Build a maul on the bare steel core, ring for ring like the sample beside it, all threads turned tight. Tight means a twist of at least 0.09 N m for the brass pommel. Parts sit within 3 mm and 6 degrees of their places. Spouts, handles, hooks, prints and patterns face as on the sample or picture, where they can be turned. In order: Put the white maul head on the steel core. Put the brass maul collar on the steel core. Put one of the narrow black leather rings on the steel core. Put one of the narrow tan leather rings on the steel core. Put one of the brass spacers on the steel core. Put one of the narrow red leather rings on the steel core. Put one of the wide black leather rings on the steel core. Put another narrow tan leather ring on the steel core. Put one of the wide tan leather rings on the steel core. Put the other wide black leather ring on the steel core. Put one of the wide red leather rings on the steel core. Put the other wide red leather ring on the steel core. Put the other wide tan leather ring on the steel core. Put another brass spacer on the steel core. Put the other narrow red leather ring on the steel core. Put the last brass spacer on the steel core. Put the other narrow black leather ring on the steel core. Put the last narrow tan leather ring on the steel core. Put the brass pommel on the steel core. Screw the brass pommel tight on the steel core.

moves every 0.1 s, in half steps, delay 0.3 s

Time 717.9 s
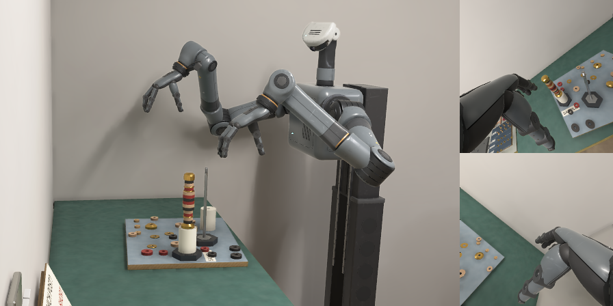C511 R444564786500600500404500472096t517487622i529606624m506607625r482607621e493583848 L511579678499600500596501528096t517513622i529394623m506393625r482393621e605587677

hold
B500500503
B500500511
B500500522
L502500498 B500500534
R502498494 L504500496 B500500544
B500500553
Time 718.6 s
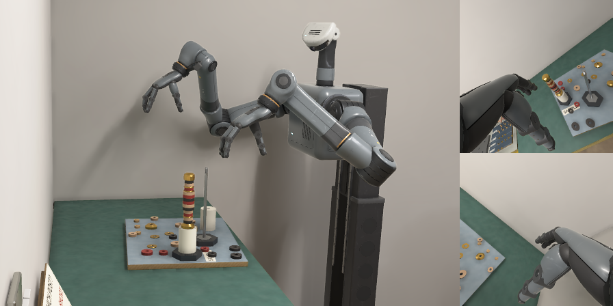C511 R444564782500600500405500469096t517487622i529606624m506607625r482607621e492583845 L514579676499600499595501531096t517513622i529394623m506393625r482393621e609587677

B500500560
R502500500 L502500500 B500500566
R502500500 L502500500 B500500572
B500500576
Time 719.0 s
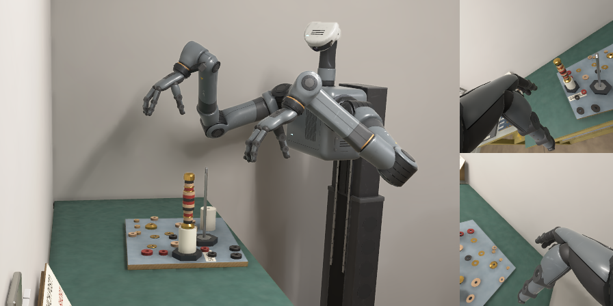C511 R449564758500600500411500455096t517487622i529606624m506607625r482607621e486583828 L535579664499600499589501545096t517513622i529394623m506393625r482393621e628587681

B500500579
B500500579
L502498500 B500500579
B500500577
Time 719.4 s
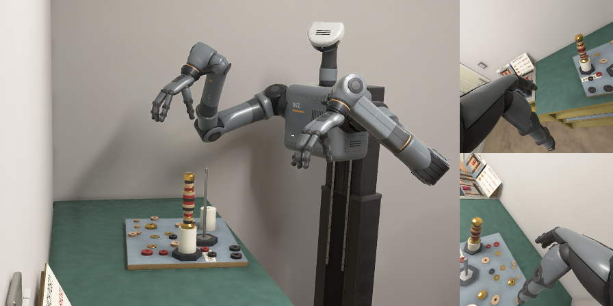C511 R463564726500600500423500436096t517487622i529606624m506607625r482607621e484583802 L568579653500600499577501564096t517513622i529394623m506393625r482393621e654587691

B500500573
B500500568
L498500502 B500500561
B500500553
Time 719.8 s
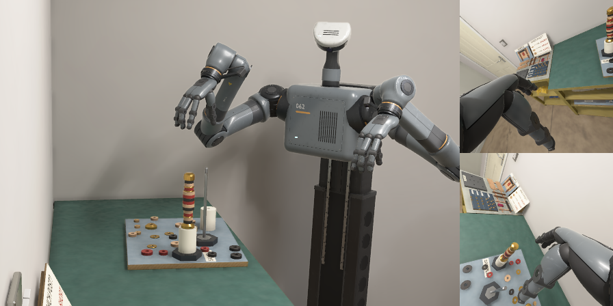C511 R485564697500600500440500420096t517487622i529606624m506607625r482607621e487583776 L603579650500600499560501580096t517513622i529394623m506393625r482393621e679587707

R498500502 B500500544
B500500535
R496500502 B500500525
L496500500 B500500514
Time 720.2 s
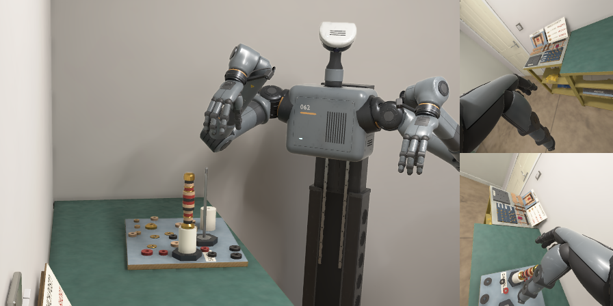C511 R504564679500600500454500411096t517487622i529606624m506607625r482607621e493583758 L628579653500600499546501589096t517513622i529394623m506393625r482393621e693587722

R496500502 L494500500
hold
hold
hold
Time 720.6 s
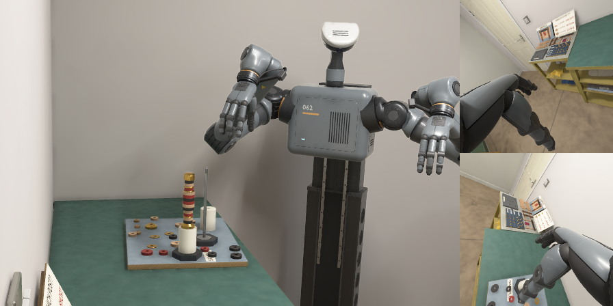C511 R510564675500600500458500409096t517487622i529606624m506607625r482607621e495583752 L635579655500600499541501591096t517513622i529394623m506393625r482393621e697587727

hold
L502500500
hold
hold
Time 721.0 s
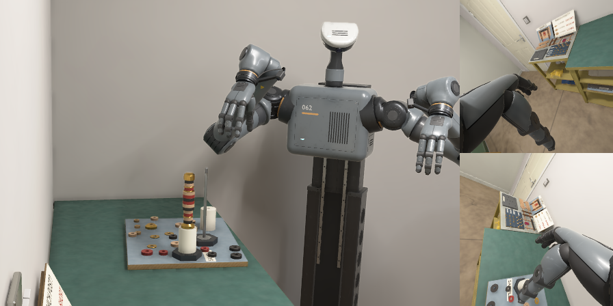C511 R509564675500600500458500409096t517487622i529606624m506607625r482607621e495583753 L635579655500600499541501591096t517513622i529394623m506393625r482393621e697587726

hold
R500506500 L500506500
R500518500e500518500 L500518500e500518500
R500532500e500534498 L500532500e500534498
R500544500e500544500 L500544500e500544500
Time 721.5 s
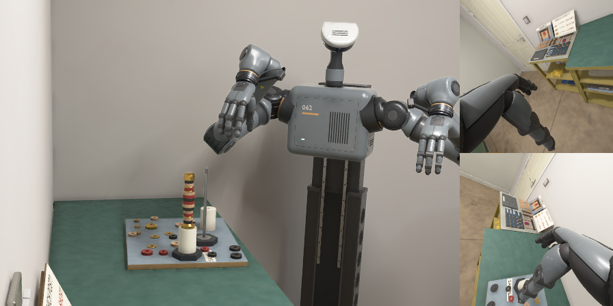C511 R509564675500600500458500409096t517487622i529606624m506607625r482607621e495583753 L635580655500600499541501591096t517513622i529394623m506393625r482393621e697587727

R500552500e500548504 L500552500e500548506
R500548500e500546504 L500548500e500544504
R500540502e500540500 L500540502e500540500
R500536502e500538498 L500536502e500538498
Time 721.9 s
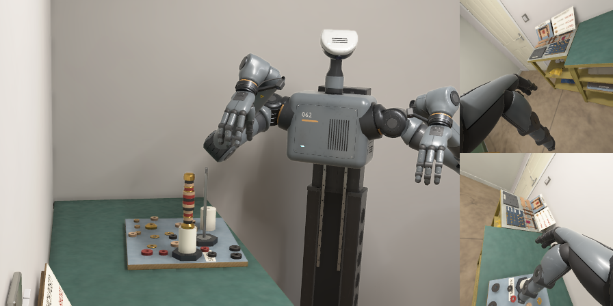C511 R509574675500600500458500409096t517487622i529606623m506607625r482607621e495592753 L635589655500600499541501591096t517513622i529394623m506393625r482393621e697596727

R500540500e500540500 L500540500e500540500
R500540500e500540500 L500540498e500538500
R500538500e500540500 L500538500e500538500
R500538500e500538500 L500538502e500538498
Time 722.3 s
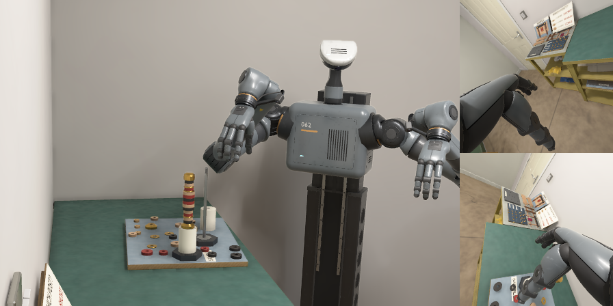C511 R509583675500600500458500409096t517487622i529606623m506607625r482607621e495601753 L635598655500600499541501591096t517513622i529394623m506393625r482393621e697605727

R500538500e500538500 L500538502e500540498
R500532500e500534496 L500532500e498536494
R500518500e500524494 L498518500e499524492
hold
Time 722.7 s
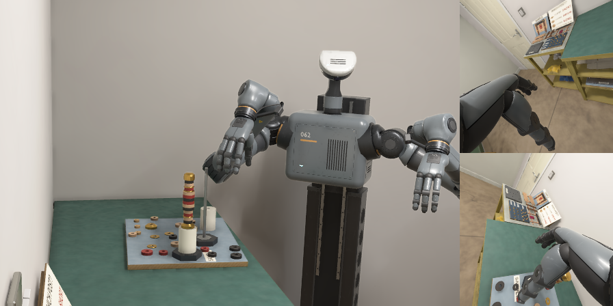C511 R509592675500600500458500409096t517487622i529606624m506607625r482607621e495610753 L635608655500600499541501591096t517513622i529394623m506393625r482393621e697614727

hold
hold
hold
hold
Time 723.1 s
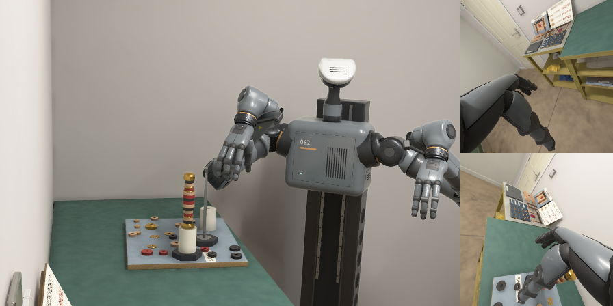C511 R509593675500600500458500409096t517487622i529606623m506607625r482607621e495613752 L635609655500600499541501591096t517513622i529394623m506393625r482393621e697617726

Rm500499500
Rm500488501r501494501
Rm500457489r503467498
Ri500499500m500442465r505439475
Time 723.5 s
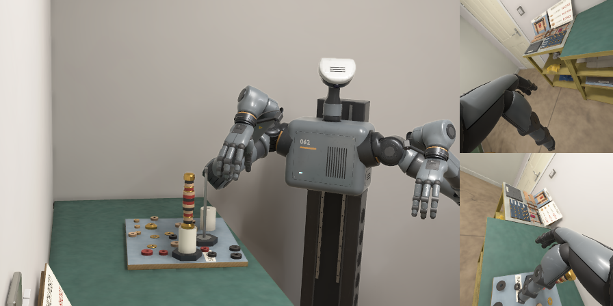C511 R509594675500600500458500409096t517487622i529606623m506607625r482607621e495613753 L635609655500600499541501591096t517513622i529394623m506393625r482393621e697617726

Rm500455456r504444454
Rm500478465r502468451
Rm500494484r500491472
Rm500498493
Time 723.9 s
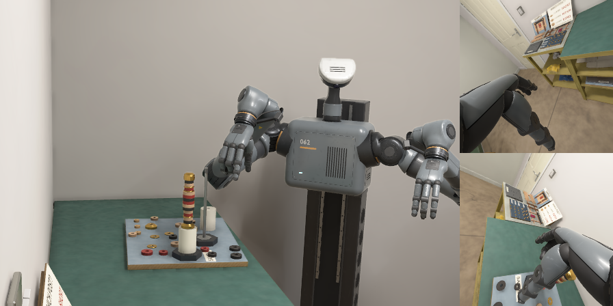C511 R509594675500600500458500409073t517487622i529605624m506550595r487548599e495613753 L635609655500600499541501591096t517513622i529394623m506393625r482393621e697617726

Rm500499495r500500494
R483500511500498500500t500505501i499490501e481498517 L484502505t500496501i500504501m500505500r500505500
R451498532500492498500t500510502i499485501m500500498e446494548 L445508516504502502500
R422498550498484494500t500510501i499485497r500500499e420488578 L412510527508506507500t500494501i499506501m500505500r500505500
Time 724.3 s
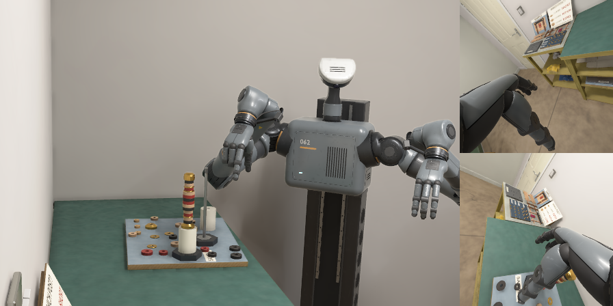C511 R509594675500600500459500409071t517487622i529605624m506544576r487540569e495613753 L635609655500600499541501591096t517513622i529394624m506393625r482393621e697617726

R409502559497478492500t500512499i499487490e414486600 L395510534509508509500t500494501i499506500m500505500r500505500
R407506563497472492500t500511494i499487485e423484610 L395512534511508509500m500505500r500505500
R413510562497468490500t500513488i500494491e441492610 L399512534513510511500t500490502i500504501m500503500
R419520560499468490500t500512486i500496494e465508594 L401514537513510511500t500499500i500501500r500501500
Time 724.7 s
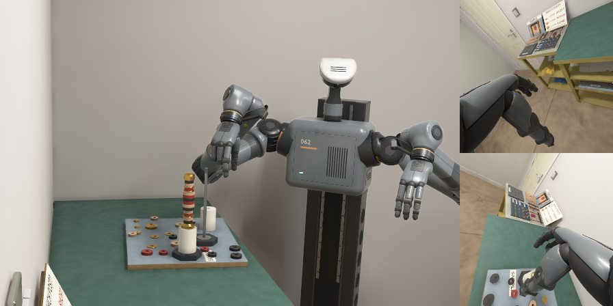C511 R493594686504600499471500404047t517501623i527584618m506544575r487540566e480610768 L615612661495600505545497589088t517505623i528402625m506400625r483400621e694615721

R423534560501470490500t500510496i500496499m500500499e484524573 L401514539513510511500i500499500m500501500r500501500
R425546560505472488500t500498501i500499498m500500501e495530560 L400512543513510513500i500499499
R429556561509474489500t500500499i500499500m500500501 L400512547511510513500i500499500
R435562559509476489500t501509496i500492497m500500498r500500498 L404512549511510513500
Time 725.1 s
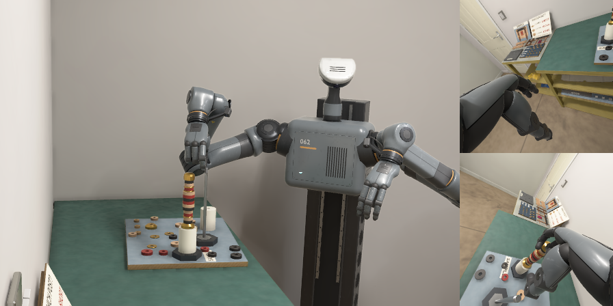C511 R478598698510599499492500400030t517514611i527578610m506544575r487540566e472612789 L596614669490598515551493586082t517502624i528404625m506402625r483403621e686614711

R442568556511476489500t500499497i500501499m500500499r500500501e498514546 L406512551509508513500
R444574552511474489500t500500497r500500501e494500548 L408512553509506511500
R444576550509472489500m500500501r500500501e497500538 L408512555509506511500
R446578550507472488500e498498530 L409512557507506513500
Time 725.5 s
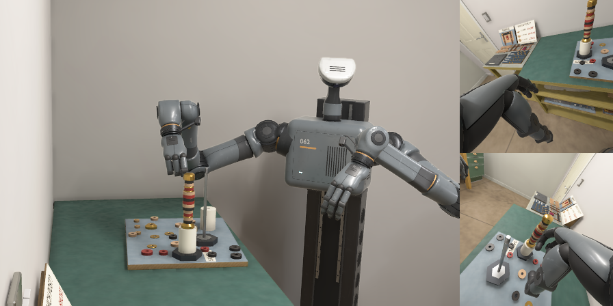C511 R464611712519598508511506401023t518518610i526572608m506544574r487540566e472617800 L575617680483596524558490581084t517504624i528403625m506403625r483403621e674617703

R448580552507472488500e496492526 L409512559507506513500
R452578554507472488500e497492518 L411512561507506513500
R451574558505472488500e495486516 L413514562507506513500
R453574561505472488500e493478514 L413516564507506515500
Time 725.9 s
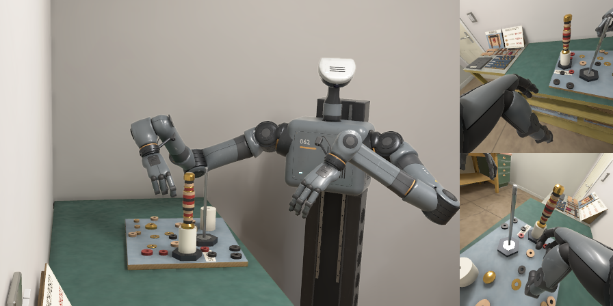C511 R452629723525595518533509406029t517515608i527578609m506544575r487540567e471616807 L554620693476592531562490578084t517504624i528403625m506403625r483403621e659621699

R457574563505474488500e494480506 L415516564507506515500
R464572553505478490500e498494494 L415514564505506512500
R475568536502482494500e499498488 L415512566505506512500
R487550519502488496500e499492490 L415512566507506515500
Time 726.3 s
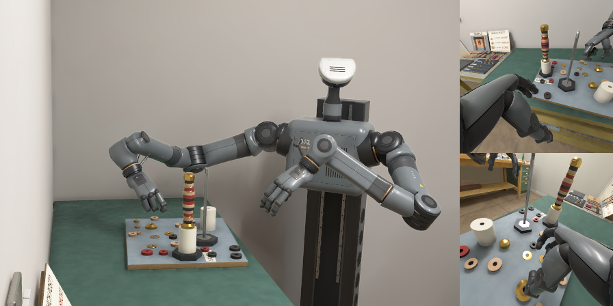C511 R442647739530592527554508416029t517515608i527578609m506544575r487540567e470612809 L532623709469587538567493574084t517504624i528403625m506403625r483403621e645626698

R495522508 L417512566507504515500
R500504502 L417510566505504512500
L417510568505504512500
L415512568507504513500
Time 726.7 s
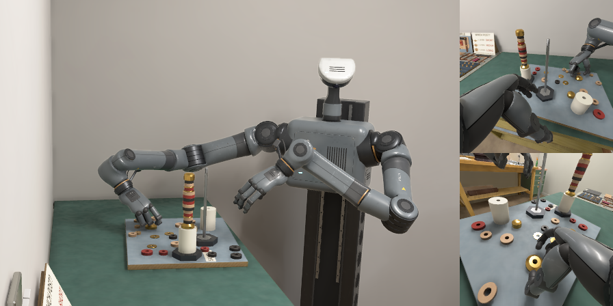C511 R439656742530590531560507420029t517515608i527578609m506544575r487540567e470612807 L515626722463583542571495571084t517504624i528403625m506403625r483403621e629629701

L415514566507504513500e441488514
L423520558507504513500e452464494
L441524544505504512500e466478499
L462522527505504508500e479500510
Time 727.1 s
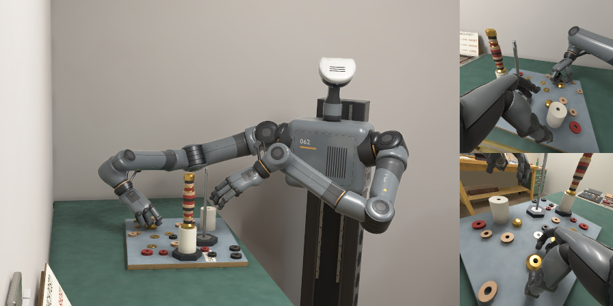C511 R439656743530590531560507420029t517515608i527578609m506544575r487540567e470612807 L497628738458578547574498568084t517504624i528403625m506403625r483403621e614629706

L483510511e491506507
Le500504502
L502500498
hold
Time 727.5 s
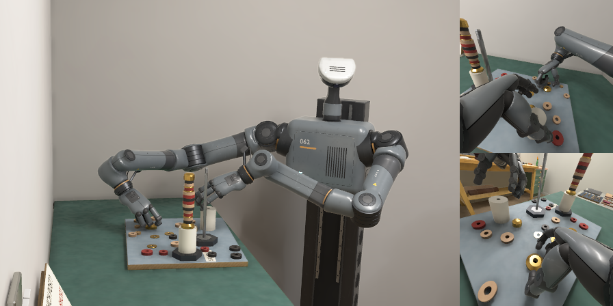C511 R439656743530590531560507420029t517515608i527578609m506544575r487540567e470612807 L487632745456573551576500565084t517504624i528403625m506403625r483403621e609627707

hold
R502510500 L502524498t500498500i500502500m500502500r500502500
R504518498 L504548498t500492500i499507500m500508500r501508500
R504518498 L504554498t500488500i499511500m500512500r501512500
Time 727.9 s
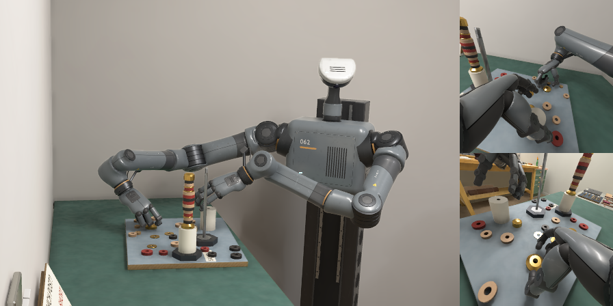C511 R439656742530590531560507420029t517515608i527578609m506544575r487540567e470612807 L487632745455573551575500566084t517504624i528403625m506403625r483403621e609627707

R502512500498500500500 L502550500t500489500i499511500m500512500r501512500
R502508500 L500536500t500489500i499511500m500512500r501512500
L500522500t500489500i499511500m500512500r501511500e506504502
L500510500t500490500i499509500m500505500r500505500e504500498
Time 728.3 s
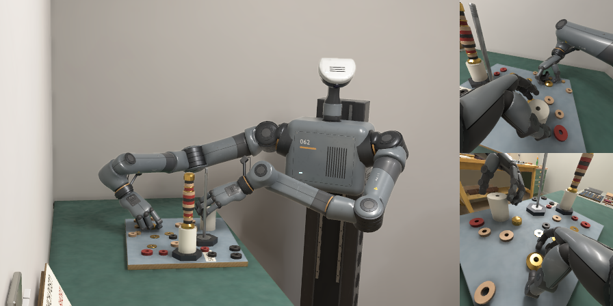C511 R439659742530591530560507420029t517515608i527578609m506544575r487540567e470613807 L488643744455573551575500566063t517493624i527413625m506414625r484414621e612632709

Lt500498500m500499500r500504500e502500498
Lt500495499i500503499m500502499r500504500
Ri500500501 Lt501480496i499512497m500508498
Lt502465490i498520495m500512497
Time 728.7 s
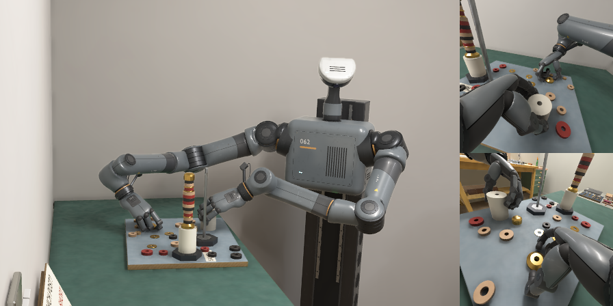C511 R440659742530591530560507420029t518515608i527578608m506544575r487540567e470613807 L488646745455573551575500566047t517486624i526422625m506421625r485423621e613633709

Lt503462489i498522495m500512498
Lt504461488i498524494m500515497r500502500
Lt504463488r500503500
Lt504466490i498523495m500515497
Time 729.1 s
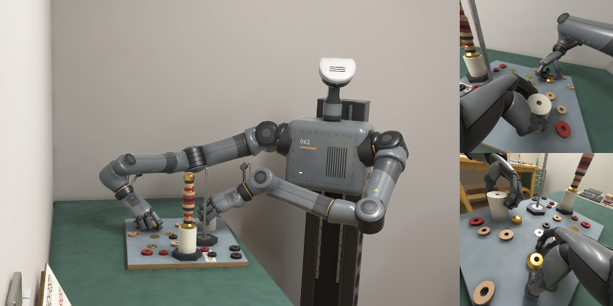C511 R440659742530591530560506420029t518515608i527577609m506544575r487540567e470613807 L488646745455573551575500566044t516483623i526423624m506422624r485427621e612632709

L500498500t503470492i498520496m500513497
L500484498t503475494i499518497m500511498
L500464496t503479496i499515498m500510498
L501438492498500502500t503482497i499513498m500509498
L503418488t503485498i499511498m500508498e488458475
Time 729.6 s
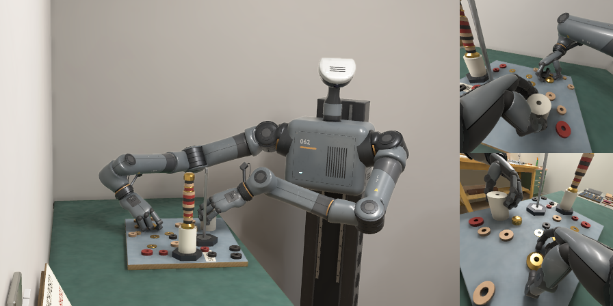C511 R440659742530591530560506420029t518515608i527577609m506544575r487540567e470613807 L488645745456574551575500566044t516483623i526423625m506422625r485430621e612632709

L506406480496500500500t503486498i499510498e489440463
L508402475496500500500e489438465
L508402473494500500500t503479496i499512498e490444471
L508402471494500500500t502475495i499514497m500509498e492448477
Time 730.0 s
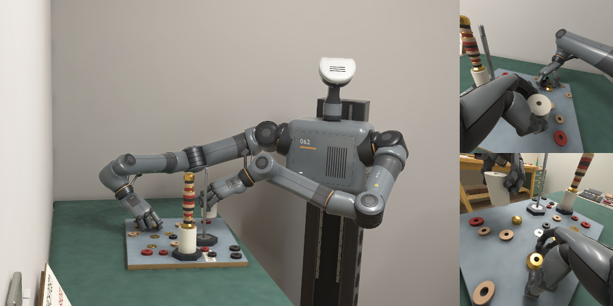C511 R440659742530591530560506420029t518515608i527577609m506544575r487540567e470613807 L489628742455574550575501566045t517485624i526424625m506423625r485430621e610624704

L508404469496500502500t503473494i499515497e491448481
L507406466496500502500i499516497m500510498e491448483
L503408462e491448485
L498410454502500500500i499515497e491446487
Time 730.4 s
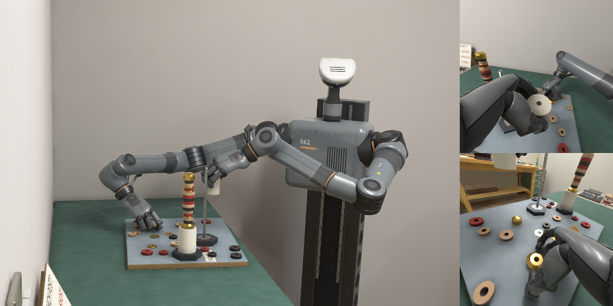C511 R440659742530591530560506420029t518515608i527577609m506544575r487540567e470613807 L490607735455576547575504566044t516484623i526424625m506423625r485430621e608612698

L492418441504500500500t503475495
Ri500501501 L487430431506500500500
L486450425506500500500t503477496i499514498m500509498
L484470427506500500500t503478496i499513498
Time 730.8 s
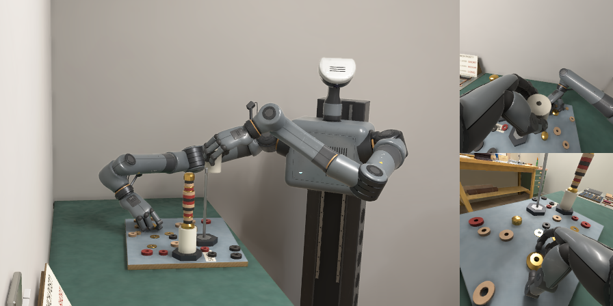C511 R440659742530591530560506420029t518515608i527577609m506544575r487540567e470613807 L490588725455575548575504566044t516484623i526424625m506423625r485430621e606600696

L488496447t503479496
L494514471502498500500m500508498
R500502502 L499512488t503480497i499512498
L498504496
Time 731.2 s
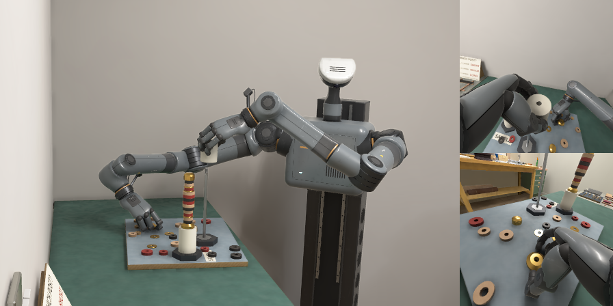C511 R440659742530591530560506420029t518515608i527577609m506544575r487540567e470613807 L487581711455573551576501565044t516484623i526424625m506423625r485430621e605596695

hold
hold
Rt500503499i500498500 L498504500498500498500t503479496i499513498
Rt500505500i500495500 L496508500498500496500
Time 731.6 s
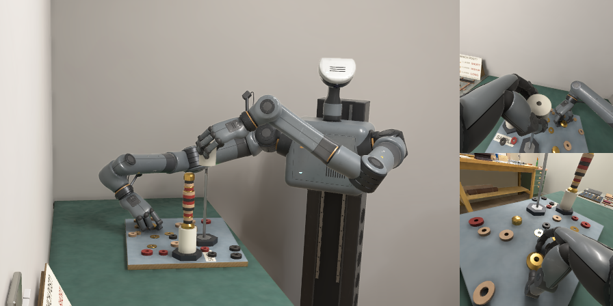C511 R440659742530591530560506420029t518515608i527577609m506544575r487540567e470613807 L486583709455573551575501566044t517484624i526424625m506423625r485430621e605597695

Rt500505500 L496512500
Rt500504500i500495500 L498518502
Rt500498500i500495500 L500524500
Ri500495500 L502532500
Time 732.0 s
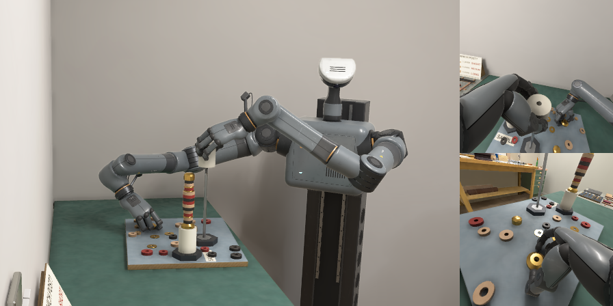C511 R440659742530591530560506420024t518519608i527575609m506544575r487540567e470613807 L486585709456574550575500566044t517484624i526424625m506423625r485430621e604596696

Rt500502499i500496499 L502552500
Rt501514497i499490496m500500497r500500497 L500572500
Rt502523493i499483491 L500584500
Rm500500497r500500497 L500590502
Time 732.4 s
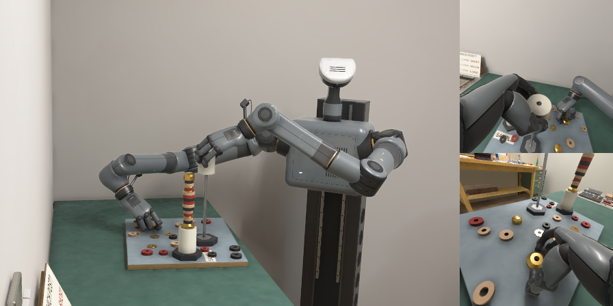C511 R440659742530591530560506420023t518518608i526570609m506544575r487540567e470613807 L486593709456574550575500566044t517484624i526424625m506423625r485430621e606601696

Ri498482491m500500497r500500497 L500594500e519542508
Rt503521493i499481490m500500497r500500497 L500594500
Rt503520493i499482491m500500497r500500497 L502592500
Rt503515495i499486493m500500497r500500497 L502592500
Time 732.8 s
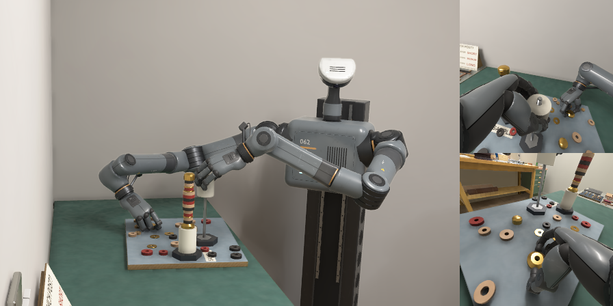C511 R440659742530591530560507420020t517521607i526570608m506544571r487540563e470613808 L485613709456574550575500566044t517484624i526424625m506423625r485430621e610612697

Rt503518494i499483492m500500497 L500586500
Rt503520494i499481491m500500497r500501497 L500574500
Rt503518494i499483492m500500497 L500552500
Rt503520493i499481490 L500532500
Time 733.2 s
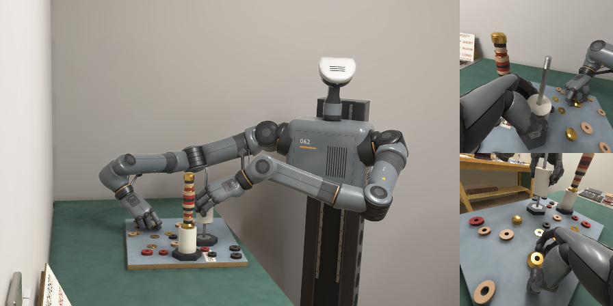C511 R439659742530591530560507420020t517521607i526571609m506544567r487540559e470613807 L486633709456575550575500566044t517484624i526424625m506423625r485430621e614621701

Rt503521493m500501498r500501499 L500512500
Rt503524491i498478489
Rr500501499
Rt504524491
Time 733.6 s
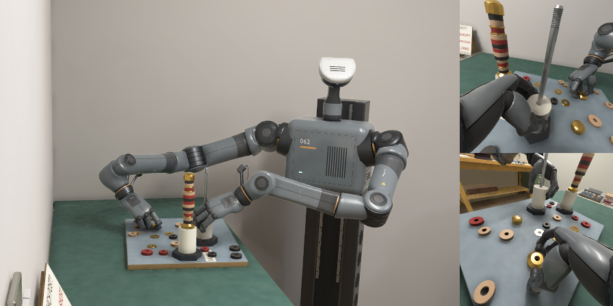C511 R439659742530591530560507420020t517521607i526571609m506544564r487542557e470613807 L486641709456575550575500566044t517484624i526424625m506423625r485430621e615625703

R500498500 L500500500t503484497i499510498m500506498
R502482496 Lt501494500i500503500m500502500
R509460493t504522492i498479489 Lt500501500i500499500m500499500r500499500
R521434484500502500500t504518494i499483492m500500499r500501499 Lt500501500m500498500r500498500
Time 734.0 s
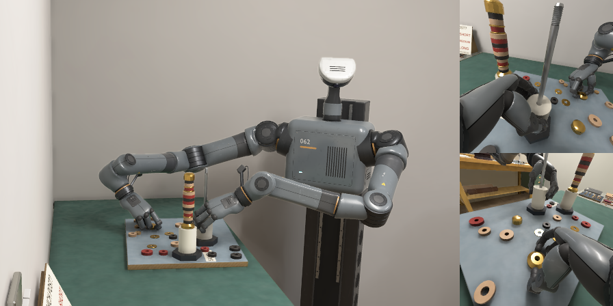C511 R440659742530591530560507420020t516522608i526571609m506545563r486543556e470613808 L485641709456575550575500566045t517485624i526424625m506423625r485430621e615625703

R534416473502504500500t504513496i499487495 Lt500501500i500498500m500498500r500497500
R543410463500506498500t504515495i499486494 L502496500t500502500i500498500m500497500r500497500
R549410458500508498500t504517494i499483492 L502494498t500505500i501494500m500495500r499493500
R551410458500508500500t504520493i499481491r500500501 L507486490500502498500t500509500i501489500m500490500r499486500
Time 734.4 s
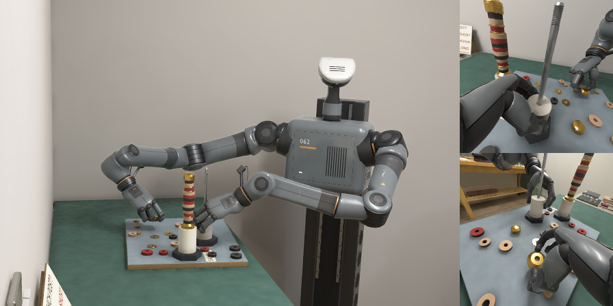C511 R444647739530590530559507419020t516521608i526570609m506545563r486543556e469610809 L485641709456575550575500566049t517487624i526422625m506421625r485428621e615625703

R553410460500506500500t504522492i498479490m500500501 L513476481498502498500t500513500i501486500m500486500r498480500
R553410462500506498500t504524491i498477488 L529468468496500496500t500516500i501485500m500483500r498482500
R553410462498508498500e493472485 L542468455494502494500i501489500m500489500r499486500
R553410462498510498500 L544480445491502489500r499492500e528466472
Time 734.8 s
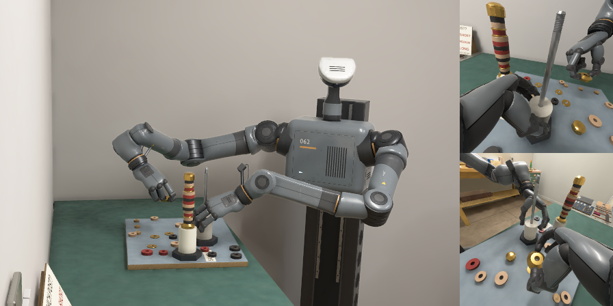C511 R455627729532590529555507417020t517522608i526570609m506545563r486543556e468606807 L487638707457575550575499566067t517495624i527411625m506411625r484415621e615623701

R553412462498510500500 L541496439489504485500e524462474
R557416460498508500500 L532514428487504481500
R563424461500508500500 L522526417483504481500
R571440461500508500500 L516530417483504481500
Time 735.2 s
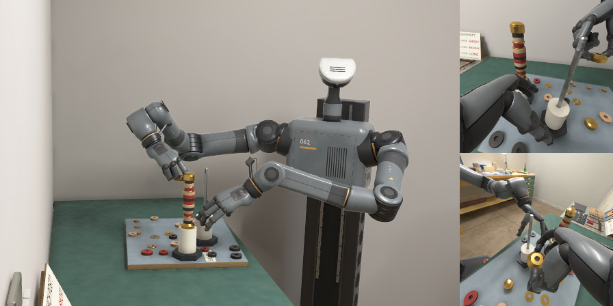C511 R466607721534590526549506413020t516522608i526570609m506545563r486543556e467600803 L496634695464581546576498565090t517507624i528400625m506400625r483400621e621617696

R573462465500508500500 L514528427487502483500
R552490476500506500500 L509514457493502491500
R529512488
R512514497
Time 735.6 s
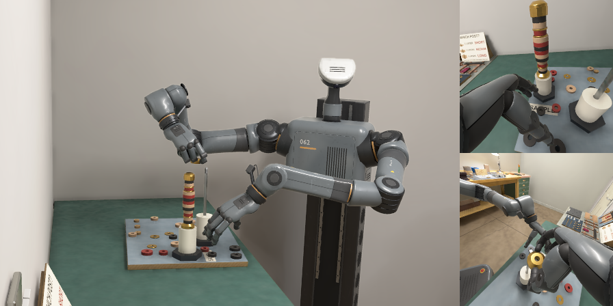C511 R481595712535591524544507410020t516522608i526570609m506545563r486543556e467596796 L500640678477590537577494563090t517507624i528400625m506400625r483400621e619610693

L498500502
hold
hold
hold
